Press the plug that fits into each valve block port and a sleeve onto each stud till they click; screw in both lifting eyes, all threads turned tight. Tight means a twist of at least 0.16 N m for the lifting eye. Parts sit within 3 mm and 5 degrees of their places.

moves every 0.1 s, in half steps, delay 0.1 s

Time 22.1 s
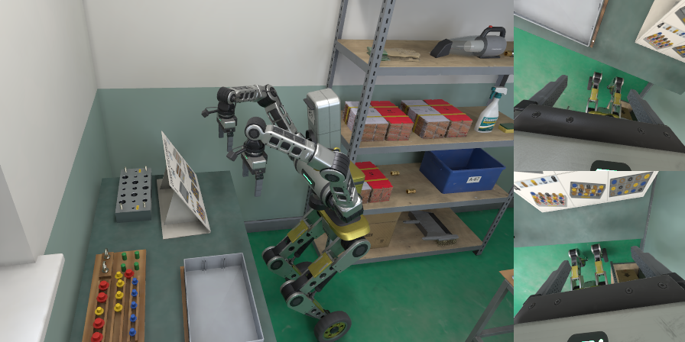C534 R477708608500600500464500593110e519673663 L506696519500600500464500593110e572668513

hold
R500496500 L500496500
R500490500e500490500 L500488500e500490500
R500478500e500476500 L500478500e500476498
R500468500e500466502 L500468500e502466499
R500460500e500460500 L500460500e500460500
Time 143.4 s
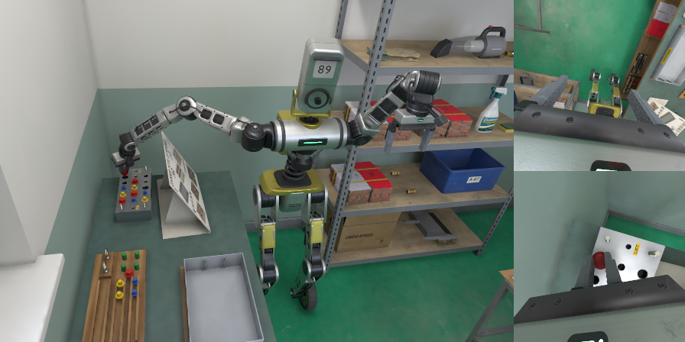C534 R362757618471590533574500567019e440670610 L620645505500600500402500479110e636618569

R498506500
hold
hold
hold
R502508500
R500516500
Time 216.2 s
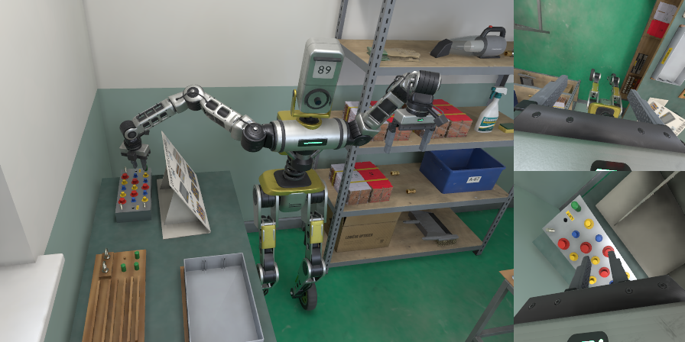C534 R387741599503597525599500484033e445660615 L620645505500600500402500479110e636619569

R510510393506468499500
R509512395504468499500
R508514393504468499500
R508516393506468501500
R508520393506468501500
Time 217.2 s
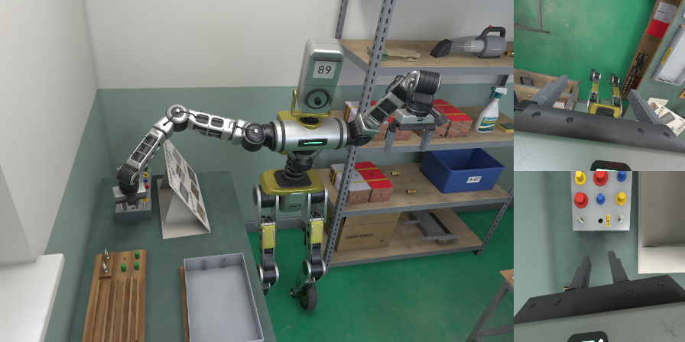C534 R391749540484594532590500544033e433669580 L620645505500600500402500479110e636619569

R507526395503468503500
R507528395503468505500
R507530395503468505500
R508532393503468505500
R508530401503470505500
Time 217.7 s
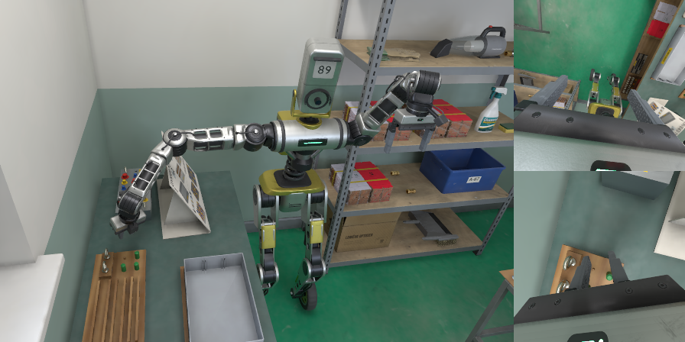C534 R393756514473592530574500567033e435684558 L620645505500600500402500479110e636619569

R506528415503472505500
R503526437501478504500
R500522457499486504500
R500518475500494502500
R498512489
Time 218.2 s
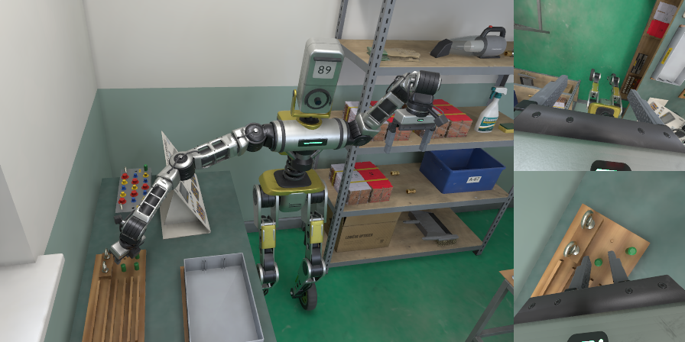C534 R395764491464590525556500583033e444695541 L620645505500600500402500479110e636619569

R499506498
hold
hold
hold
R500510500
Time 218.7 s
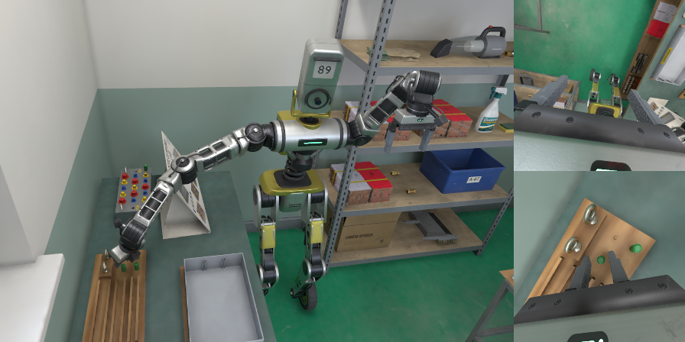C534 R395766489463590524555500584033e445697539 L620645505500600500402500479110e636619569

R502522500
R502528500
R500526500
R502516500
hold
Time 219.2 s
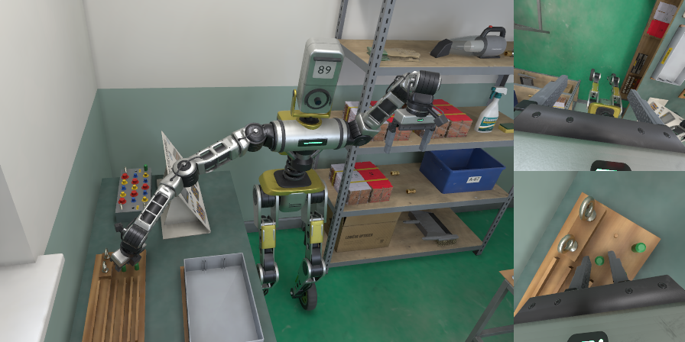C534 R396771489463590524555500584033e447700537 L620645505500600500402500479110e636619569

hold
hold
R500500500500498500468
hold
hold
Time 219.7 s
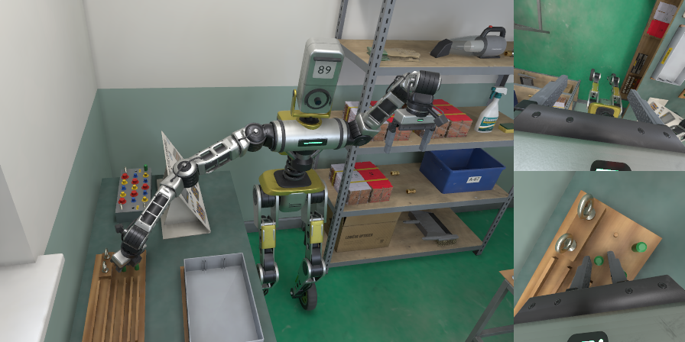C534 R396772489463590524554500584015e447700537 L620645505500600500402500479110e636619569

hold
R498496500
R498480500
R499464504
R493456529500502500500e465460541
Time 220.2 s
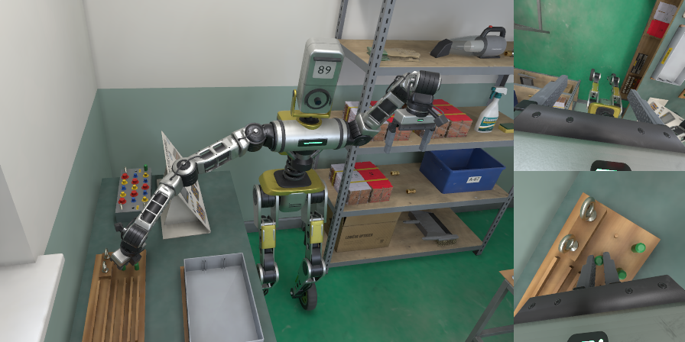C534 R395769489463590524554500584016e446699538 L620645505500600500402500479110e636619569

R486456558500504500500
R480464582500506500500
R477470593500506500500
R476476597500506498500
R474478599500506498500
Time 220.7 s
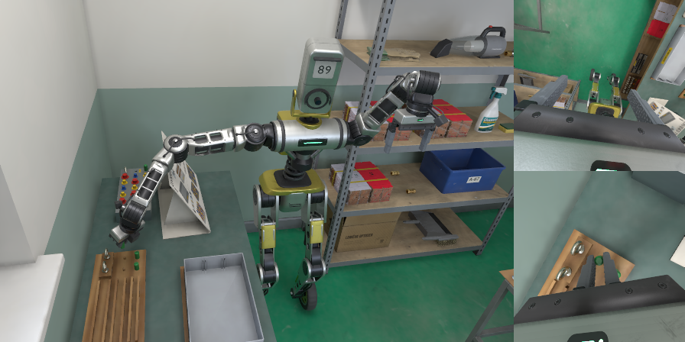C534 R391759508463590525557501582016e435686556 L620645505500600500402500479110e636618569

R474480599500506498500
R476482599500506498500
R476484599500506500500e499452564
R474484599500506500500e503458563
R474484599500506500500e506464559
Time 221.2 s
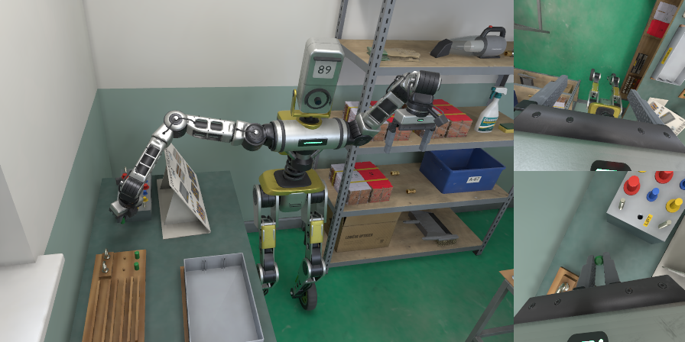C534 R384754535465590527562501579016e433671575 L620645505500600500402500479110e636618569

R474486599
R476486599500504498500
R475488601500506498500
R474490599500506500500
R474490599502506500500
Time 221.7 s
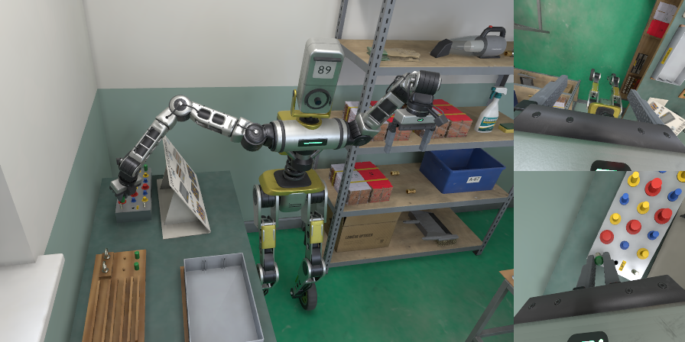C534 R377750563467590528565500576016e435661590 L620645505500600500402500479110e636619569

R474488599502506500500
R474490599500506500500
R473492601500506500500
R473494601500506500500
R473494601
